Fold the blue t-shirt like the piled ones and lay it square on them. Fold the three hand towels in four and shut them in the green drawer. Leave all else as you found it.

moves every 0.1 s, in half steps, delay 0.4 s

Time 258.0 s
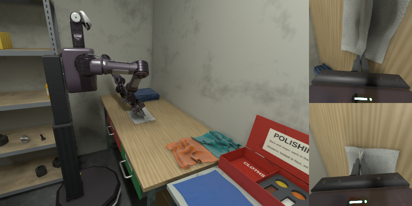C520 R482647558548585523424553463005e480539491 L453645607548584524425554462004e382541643

R492508494 L491510496
L495504496
R499500497
hold
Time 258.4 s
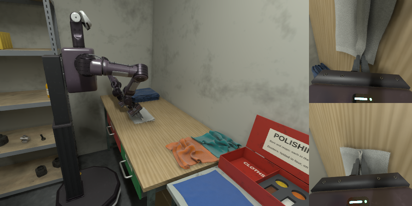C520 R478651556551582525426557463005e479543492 L448651604551582526426557464004e378547643

hold
L499498497501500498500
hold
R499498497500500500510 L501498498500500500510
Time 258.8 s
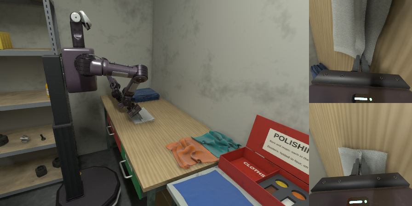C520 R477652556551582525426557464005e479544493 L447653604551582526427557464004e377548643

R500498500500500500505 L501498498500500500505
R502498501503500499511 L501496498500500500511
R502496501 L500494500
R501494498500500500508 L502494501501500498512
R501494498 L501494498
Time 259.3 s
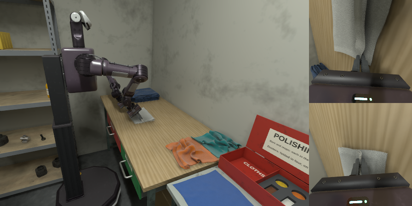C520 R477652556551582525426557464005e479544493 L447653604551582526427557464004e378548643

R501494498500500500512 L501494498500500500520
R501494498 L501492498
R501494498501500498504 L498492499500500500504
R498492499500500500500 L496492498
